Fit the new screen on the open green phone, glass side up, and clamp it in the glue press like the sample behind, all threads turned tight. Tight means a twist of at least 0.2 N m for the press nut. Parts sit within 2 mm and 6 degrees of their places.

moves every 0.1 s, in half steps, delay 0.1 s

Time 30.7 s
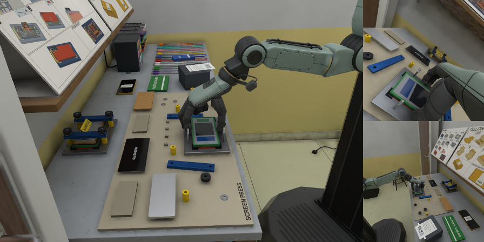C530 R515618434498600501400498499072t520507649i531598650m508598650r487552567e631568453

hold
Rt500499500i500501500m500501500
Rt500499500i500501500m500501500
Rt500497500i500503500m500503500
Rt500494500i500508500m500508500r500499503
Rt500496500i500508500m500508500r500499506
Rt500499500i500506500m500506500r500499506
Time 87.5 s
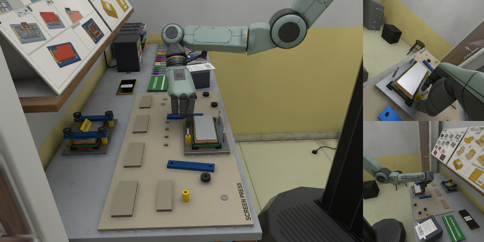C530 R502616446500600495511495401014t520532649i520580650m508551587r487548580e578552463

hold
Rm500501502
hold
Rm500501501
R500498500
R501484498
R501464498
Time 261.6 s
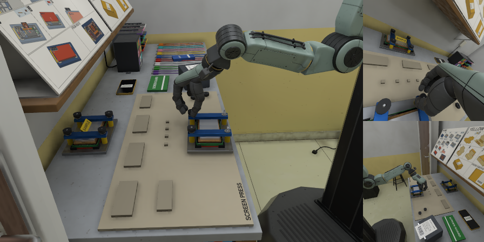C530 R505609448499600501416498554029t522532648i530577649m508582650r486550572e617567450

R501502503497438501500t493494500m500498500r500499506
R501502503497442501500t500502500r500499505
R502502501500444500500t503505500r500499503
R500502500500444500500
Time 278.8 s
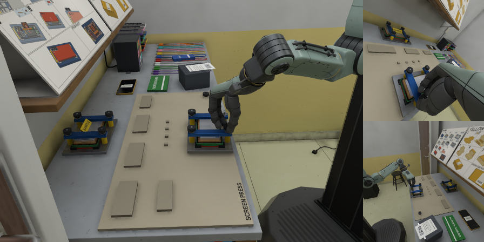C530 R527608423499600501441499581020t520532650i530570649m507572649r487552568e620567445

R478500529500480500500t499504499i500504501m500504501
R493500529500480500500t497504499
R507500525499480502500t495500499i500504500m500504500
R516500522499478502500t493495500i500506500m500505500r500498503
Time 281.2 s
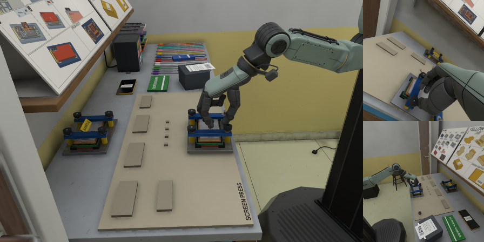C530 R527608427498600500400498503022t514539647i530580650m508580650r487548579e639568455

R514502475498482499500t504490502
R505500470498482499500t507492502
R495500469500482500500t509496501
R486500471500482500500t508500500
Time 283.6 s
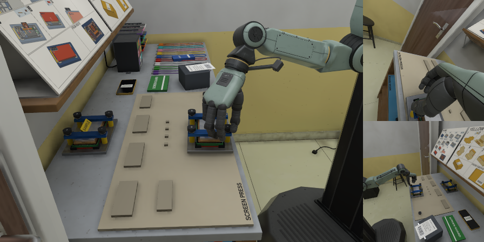C530 R527609415499600499435499424034t531527650i530580650m508580650r487548579e627568452

R481498521499480502500t492509498
R487498527499480502500t485506499
R501500530500480500500t484497501
R517504526503480499500t487491502
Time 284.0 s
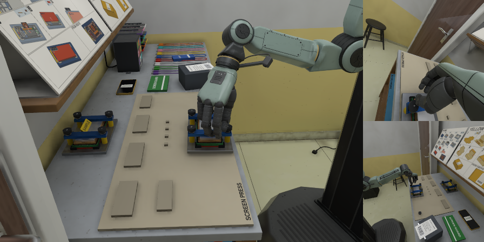C530 R524608418499600498445497416015t524546645i530580650m508580650r487548579e622568452

R526502517503480499500t491485503
R532502506500480500500t497484503
R531502495500480500500t502486502
R529504486501480498500t506491502
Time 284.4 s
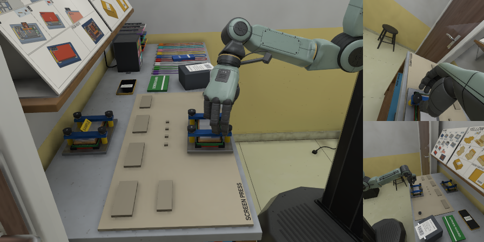C530 R529608421498600498459497409029t509532648i530580650m508580650r487548579e622568453

R522502477501480498500t509496501
R512502474501482498500t510501501
R500502473499482497500t509506500
R489500474499480497500t506510499
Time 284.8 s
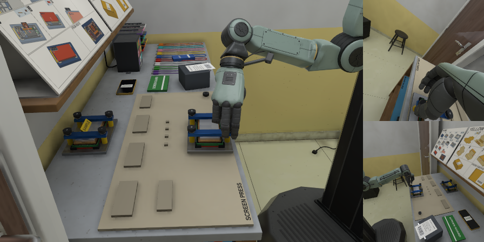C530 R533609416499600498474498403042t520519650i530580650m508580650r487548579e621568452

R481500481500480500500t502513499
R475500492499480502500t497516498
R474500504500480500500t493513498
R473498513500480500500t488512498
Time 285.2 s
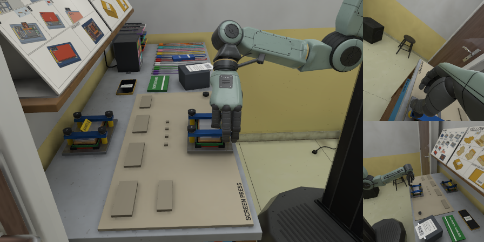C530 R531609414501600498489498401029t535531648i530580650m508580650r487548579e613567452

R477498520499480502500t484507499
R485498527499478502500t483497501
R502504534500478500500t487489502
R510502537500482500500t491483504
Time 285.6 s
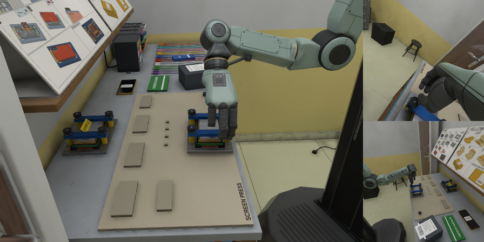C530 R528609418500600497505497400013t516548644i530580650m508580650r487548579e607565452

R518504531501490498500t496480504
R520504523503496499500t502485503
R511502512t505495501
Rt507501501
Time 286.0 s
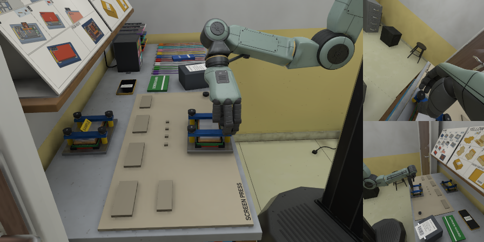C530 R532609423500600498509498400033t514528649i530580650m508580650r487548579e608566453

Rt506504500
hold
Rt501504500i500498500m500498500
Rt500506500i500494500m500495500
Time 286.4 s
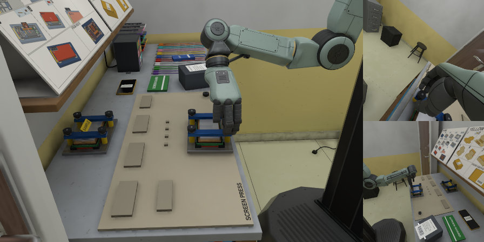C530 R531609423500600498509498400029t519532649i530580650m508580650r487548579e608566453

Rm500495500
Rt500506500i500494500m500495500
R500502500t500505500i500494500m500499500
Rt501506498i500496499m500497499
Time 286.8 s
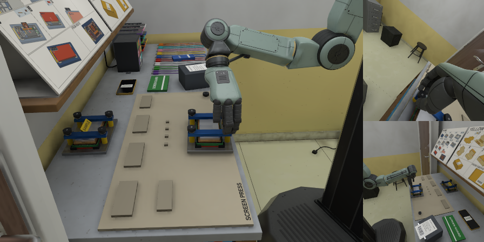C530 R531609423500600498509498400019t519536649i530574651m508575650r487548579e608566453

Rt502520493i499490496m499490496r500501497
R500502500500502500500t504533486i497484493m499484492r500500496
R500500500t503528490i498486495m499486494
R500500500500506500500t502524491i498488496m499489495r500500497
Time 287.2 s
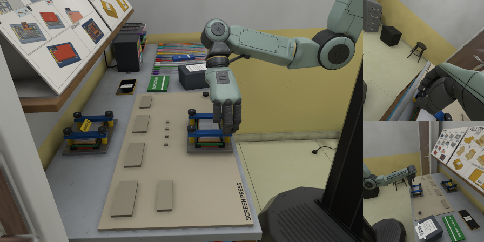C530 R531610423500600498509498400015t520539648i531572650m508573649r487548576e609566453

R500498500500512500500t502526490i498487495m499488495r500500497
R500498500500532500500r500500497
R501500498500552500500t503526490r500501497
R501498498500564500500t505528489i497486495m500488495r500501497
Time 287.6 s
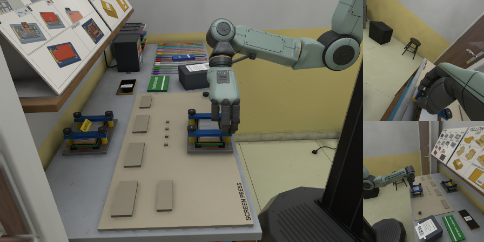C530 R532610423500600498484498401013t517540648i532572649m507573649r487549572e616567453

R501498498499568502500t506530488i497486495m500487494r500501497
R500500500499570502500t507532487i496485494m500486493r500501497
R500498500499566502500t508534486i496484494m500484493
R498498499499540502500i496483493r500501498
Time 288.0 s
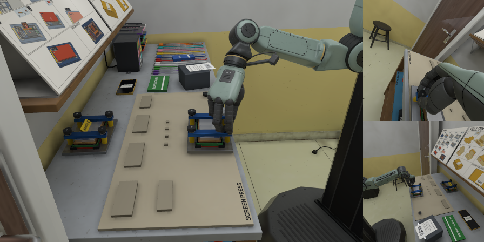C530 R532610423499600498437498422013t516540648i531571649m508573649r487550569e632568453

R498498499500514500500r500501499
hold
Rt510534485
R498498499499504502500
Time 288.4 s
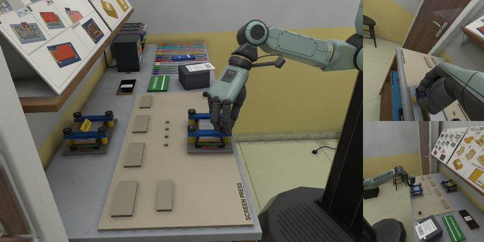C530 R532610423499600498432498426013t516540648i531571649m509573649r487551568e634568453

R498498499502526501500
R498498499502548501500
R498498499500554500500
R498498499500552500500
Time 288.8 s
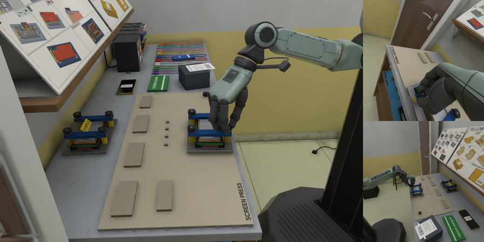C530 R532610423499600499414499449013t516540648i531571649m509573649r487551568e640568454

R497498501500550500500t511534485m498483492
R497498501500548500500
R497498501500548500500
R497498501500544500500
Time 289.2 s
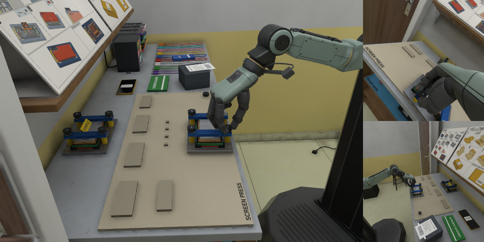C530 R532610423499600499402499479013t516540648i531571649m507573649r487551568e643568456

R497498501502528501500t513534485m500484492
hold
hold
R497498501500500500500
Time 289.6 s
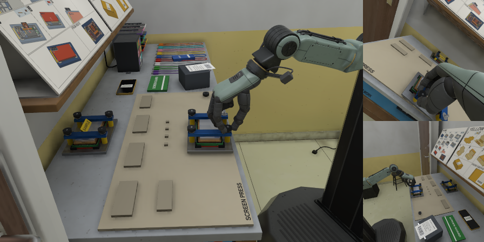C530 R532610423498600500400498496013t519540648i531572649m507572649r487551568e643568457

hold
hold
hold
Rt509534485i496482493m500486494
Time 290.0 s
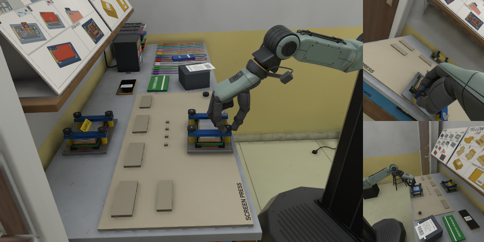C530 R532610423498600500400498496013t520540648i531572649m507572649r487551568e643568457

hold
hold
R498498499500524500500
R498500499500548500500
